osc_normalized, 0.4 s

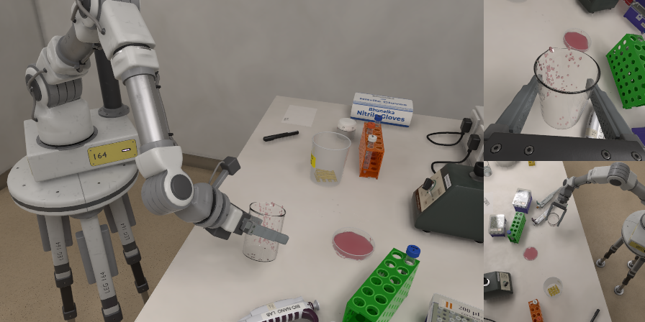R 542 299 1013, 0 78 -62, 97 14 18, 69. Camera 1012 -19 1514, -75 41 -52, 47 88 2

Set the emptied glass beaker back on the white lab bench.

[-0.193, -0.479, -0.095, 0.305, 0.243, 0.103, -0.49]
